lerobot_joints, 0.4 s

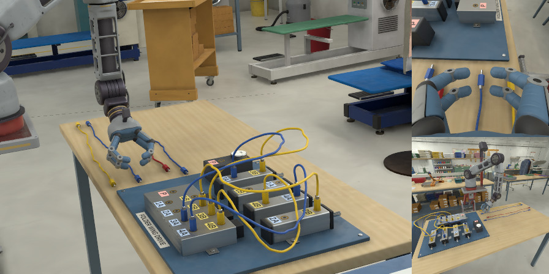R joints -33 62 120 -61 46 -89, 538 47 37, 4 -73 -68, -100 -6 1, 32, tips 18 -24 130, 18 24 131, -18 24 130, -18 -24 131. Torso joints 567. Base. Camera 151 -1615 661, 32 89 -31, 93 -36 -7
{"j1.pos": -33.3, "j2.pos": 61.5, "j3.pos": 120.2, "j4.pos": -61.0, "j5.pos": 46.4, "j6.pos": -88.7, "grip.pos": 25, "thumb_x.pos": 18.4, "thumb_y.pos": -23.7, "thumb_z.pos": 130.4, "index_x.pos": 18.4, "index_y.pos": 24.2, "index_z.pos": 130.7, "middle_x.pos": -18.4, "middle_y.pos": 23.8, "middle_z.pos": 130.3, "ring_x.pos": -18.4, "ring_y.pos": -24.1, "ring_z.pos": 130.6, "t1.pos": 567.0, "forward.pos": 0.0, "left.pos": 0.0, "turn_left.pos": 0.0}

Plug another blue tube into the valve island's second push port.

{"j1.pos": -33.1, "j2.pos": 63.4, "j3.pos": 117.7, "j4.pos": -57.8, "j5.pos": 46.6, "j6.pos": -88.7, "grip.pos": 18, "thumb_x.pos": 18.4, "thumb_y.pos": -17.7, "thumb_z.pos": 130.4, "index_x.pos": 18.4, "index_y.pos": 19.2, "index_z.pos": 130.7, "middle_x.pos": -18.4, "middle_y.pos": 18.8, "middle_z.pos": 130.3, "ring_x.pos": -18.4, "ring_y.pos": -19.1, "ring_z.pos": 130.6, "t1.pos": 567.0, "forward.pos": 0.0, "left.pos": 0.1, "turn_left.pos": 0.0}
